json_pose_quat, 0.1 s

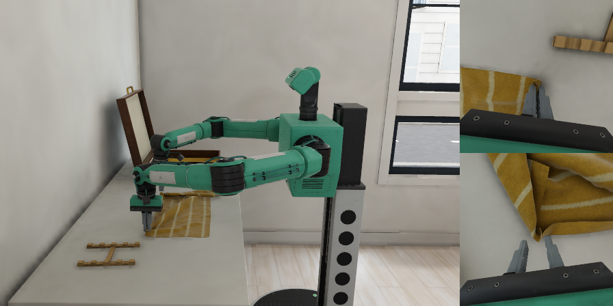R 682 -111 55, 0 1 -100, -9 100 1, 30. L 679 273 32, 1 0 -100, 100 0 1, 3. Base. Camera 405 1667 686, -2 -97 -25, -100 1 2
{"right": {"position": [0.682, -0.111, 0.055], "rotation": [0.001, -0.044, 0.999, 0.003], "gripper": 0.030}, "left": {"position": [0.679, 0.273, 0.032], "rotation": [0.003, 0.706, 0.708, 0.002], "gripper": 0.003}, "base": [0.000, 0.000, 0.000]}

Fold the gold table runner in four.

{"right": {"position": [0.683, -0.115, 0.082], "rotation": [0.001, -0.041, 0.999, 0.005]}, "left": {"gripper": 0.000}}
